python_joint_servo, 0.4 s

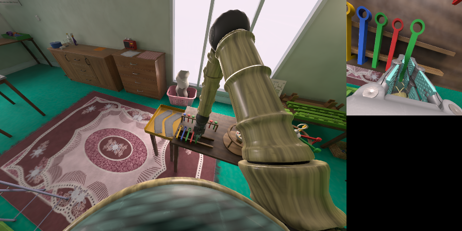R joints 118 2 -4 113 31 -5 -6, 626 -276 77, 1 0 -100, -48 -87 0, 11. Torso joints 776. Base. Head -8 46. Camera 131 -12 870, 69 -9 -72, -14 -99 0
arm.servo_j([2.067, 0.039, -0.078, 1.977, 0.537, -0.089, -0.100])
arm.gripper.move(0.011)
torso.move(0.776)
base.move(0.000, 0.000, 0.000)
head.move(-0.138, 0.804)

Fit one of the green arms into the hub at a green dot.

arm.servo_j([2.260, -0.010, -0.150, 2.058, 0.548, -0.233, -0.152])
arm.gripper.move(0.000)
head.move(-0.135, 0.805)
